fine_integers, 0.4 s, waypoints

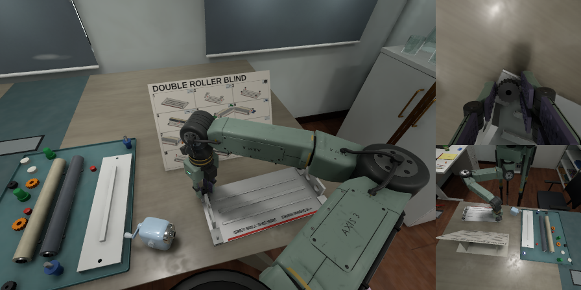R 605 58 786, 0 0 -100, 71 -71 0, 29. Base. Head 2 45. Camera 238 3 1346, 71 2 -70, 3 -100 0
60488,5847,78614,29002,12030,30,2885,0,0,0,313,7801

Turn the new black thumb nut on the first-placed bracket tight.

60485,5854,78574,24703,19406,35,2889,-5,-2,-1,335,7812
